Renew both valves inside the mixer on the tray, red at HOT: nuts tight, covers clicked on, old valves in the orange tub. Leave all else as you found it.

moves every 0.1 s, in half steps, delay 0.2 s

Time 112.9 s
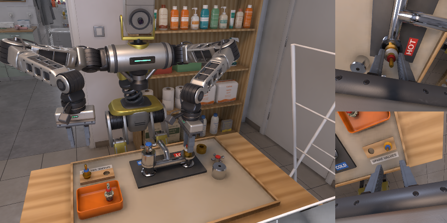C527 R432617415500600500404500473036e372552453 L522632433500600500468500595039e560554491

L500486500
L500464500
L509450513500498500503
L525452538500492500500
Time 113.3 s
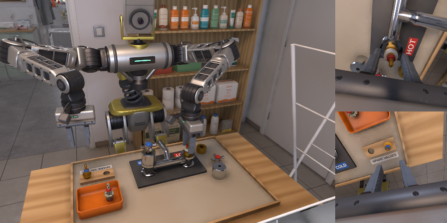C527 R432617415500600500404500473036e372552453 L522631433500600500468500595044e560554491

L538484555500488500507
L543534563500488500500
L543568565500488500511e545512541
L543576565502488500500
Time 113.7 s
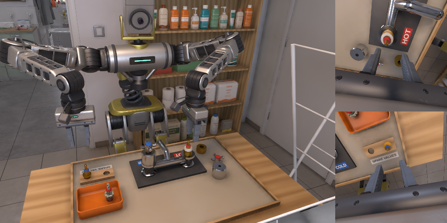C527 R432617415500600500404500473036e372552453 L527623441500600500463500593044e566548498

L538566555502490500500
L529552542500492500500
L518532527
L507512511500498500500
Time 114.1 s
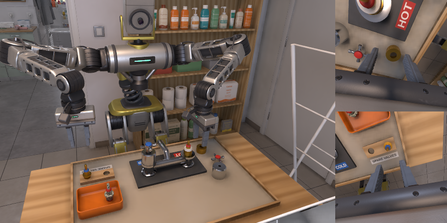C527 R432617415500600500404500473036e372552453 L536638454500600500456500590055e575552506

hold
hold
L500518500
L500538500
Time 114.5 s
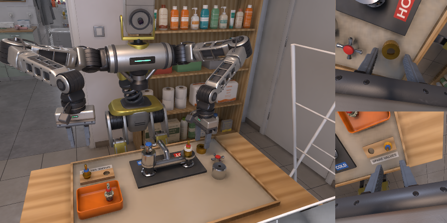C527 R432617415500600500404500473036e372552453 L538642458500600500454500589055e578554508

L500542500
L500534498
L500518500
hold
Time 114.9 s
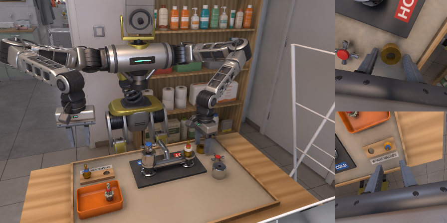C527 R432617415500600500404500473036e372552453 L539647458500600500453500589055e577557507

L500500500
L500500500500500500460
L500500500500500500460
L500500500500500500460
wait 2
L500500500500500500460
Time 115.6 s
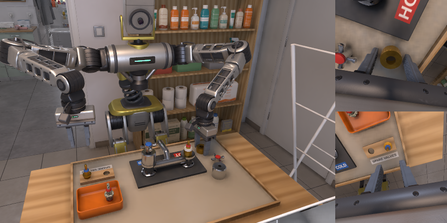C527 R432617415500600500404500473036e372552453 L538650457500600500454500589055e577558506

L500500500500500500490
L500500500500500500490
L500500500500500500490
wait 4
L493482491500502500500
L484460479500504500500
L477436466500506500500
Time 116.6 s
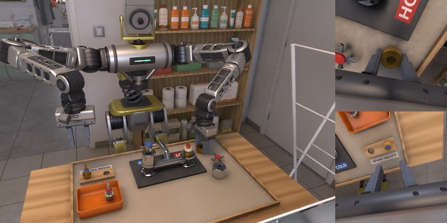C527 R432617415500600500404500473036e372552453 L538650457500600500454500589039e577558506

L470420456500508500500
L468412452500510500500
L466414451500510500500e464464477
L462422447500510500500e455468469
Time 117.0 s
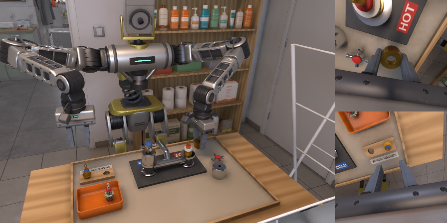C527 R432617415500600500404500473036e372552453 L535640452500600500457500590039e573553503

L459432443500510500500
L464456449500510500500
L473478460500508500500
L486492477
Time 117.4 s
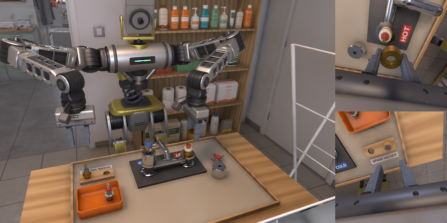C527 R432617415500600500404500473036e372552453 L527622441500600500464500593039e564547497

hold
hold
hold
L500516500
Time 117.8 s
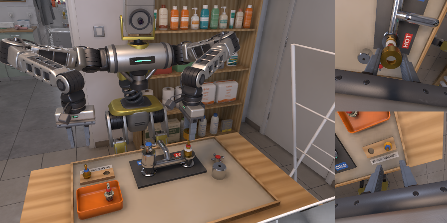C527 R432617415500600500404500473036e372552453 L522618433500600501468499595039e559547493

L500534500
L500546500
L500546500
L500540500
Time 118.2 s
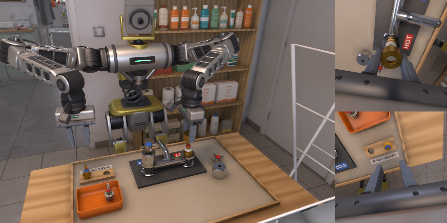C527 R432617415500600500404500473036e372552453 L522620433500600500468500595039e559549492

L500532500
L500526500
L500524500
L500514500
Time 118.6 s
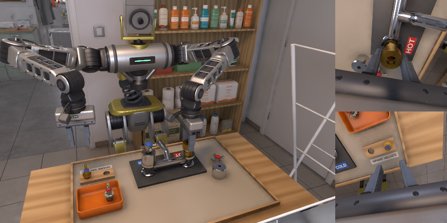C527 R432617415500600500404500473036e372552453 L522630433500600500468500595039e559553491

hold
hold
L500502500498530502500
L500502500498560502500
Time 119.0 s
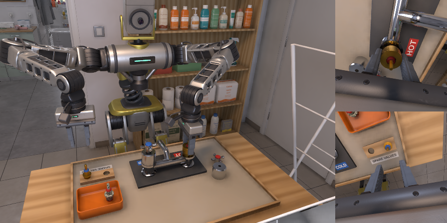C527 R432617415500600500404500473036e372552453 L522633433500600500468500595039e559555490

L500502500500584500500
L500502500500598500500
L500502498500606500500
L500500500500608500500
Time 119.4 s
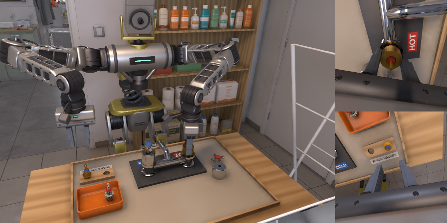C527 R432617415500600500404500473036e372552453 L522633433500600500497500600039e560556490

L500500500500608500500
L500500500500608500500e502506500
L500500500500610500500
L500500500500610500500
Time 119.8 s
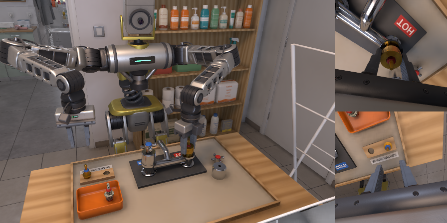C527 R432617415500600500404500473036e372552453 L522633433500600500577500564039e561559491

L500500500500608502500
L500500500500608500500
L500500500500608500500
L500500500500608500500
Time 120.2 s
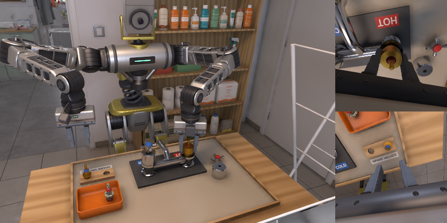C527 R432617415500600500404500473036e372552453 L522633433500600500599500488039e562561491

L500500500500608500500e500506498
L500500500500608500500
L500500500500608500500
L500500500500608500500
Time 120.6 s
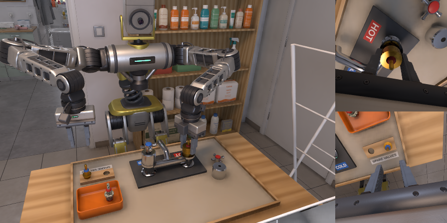C527 R432617415500600500404500473036e372552453 L522633433500600500559500419039e563563491

L500500500500610500500
L500500500500610500500e498504496
L500500500500608500500
L500500500500608500500
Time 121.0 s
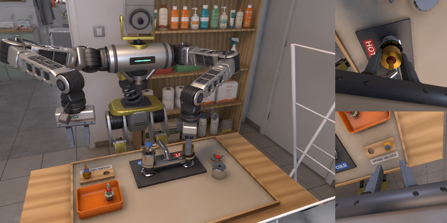C527 R432617415500600500404500473036e372552453 L522634433500600500481500402039e563565491

L500500500500608500500
L500500500500604500500
L500500500500588500500
L500498500500568500500
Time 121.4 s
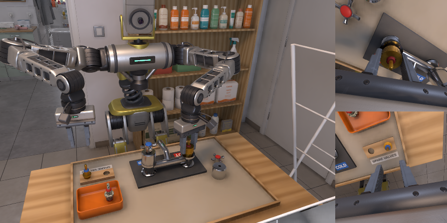C527 R432617415500600500404500473036e372551453 L522634433500600500415500447039e564566491

L500498500500538500500
hold
L500498500500502500500
hold
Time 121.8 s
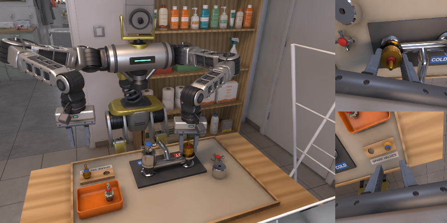C527 R432617415500600500404500473036e372552453 L522634433500600500400500495039e564567491

hold
L500500500500498500513
L500500500500492500500
L500500500500470500500e496492496
L500500500500442500500
